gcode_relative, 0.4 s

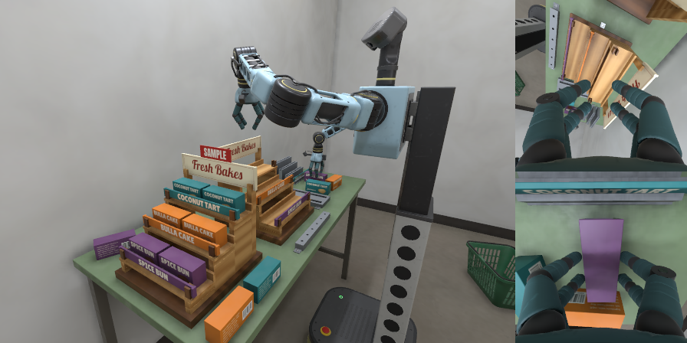R 424 -398 33, 0 0 -100, 1 -100 0, 50, tips 19 -34 130, 19 33 131, -19 33 131, -19 -33 131. L 444 279 408, 9 -22 -97, 93 38 0, 28, tips 19 22 131, 19 -22 131, -19 -22 131, -19 22 131. Base. Camera -95 1050 532, 52 -80 -31, -84 -55 0

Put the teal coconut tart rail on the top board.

T1 G91 G1 X0.0 Y0.0 Z0.0 A0.0 B0.0 C0.0 S34.0
T1 M100 (thumb) 0.2 8.3 -0.5
T1 M100 (index) 0.0 -11.8 -1.5
T1 M100 (middle) 0.0 -11.0 -1.2
T1 M100 (ring) 0.0 11.8 -1.5
T2 G91 G1 X0.0 Y0.0 Z0.0 A0.0 B0.0 C0.0 S27.1
